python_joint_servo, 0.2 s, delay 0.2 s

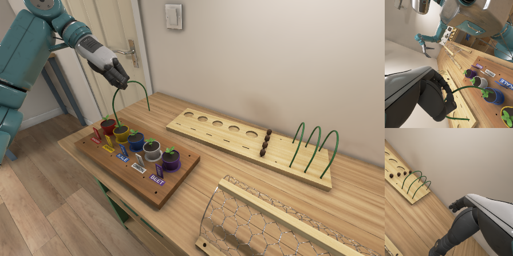R joints 89 54 -27 118 70 -115 43, 502 -308 239, 0 0 -100, 100 0 0, 96, tips 15 -12 123, 21 106 124, 4 106 125. L joints 86 67 -28 79 118 -108 -78, 498 409 229, 33 -15 -93, 13 98 -11, 0, tips 18 -38 106, 19 -52 108, 6 -45 63. Torso joints 173. Base. Head 27 37. Camera 206 40 418, 70 37 -61, 46 -89 0
right.servo_j([1.552, 0.946, -0.480, 2.052, 1.227, -2.009, 0.744])
right.gripper.move(0.096)
right.move_thumb(0.015, -0.012, 0.123)
right.move_index(0.021, 0.106, 0.124)
right.move_middle(0.004, 0.106, 0.125)
left.servo_j([1.498, 1.164, -0.489, 1.372, 2.058, -1.879, -1.369])
left.gripper.move(0.000)
left.move_thumb(0.018, -0.038, 0.106)
left.move_index(0.019, -0.052, 0.108)
left.move_middle(0.006, -0.045, 0.063)
torso.move(0.173)
base.move(0.000, 0.000, 0.000)
head.move(0.479, 0.653)

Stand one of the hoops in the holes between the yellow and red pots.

right.servo_j([1.550, 0.946, -0.481, 2.052, 1.225, -2.008, 0.744])
left.servo_j([1.482, 1.295, -0.549, 1.227, 2.109, -1.951, -1.589])
left.move_thumb(0.019, -0.043, 0.104)
left.move_index(0.020, -0.047, 0.105)
left.move_middle(0.006, -0.044, 0.064)
head.move(0.477, 0.655)
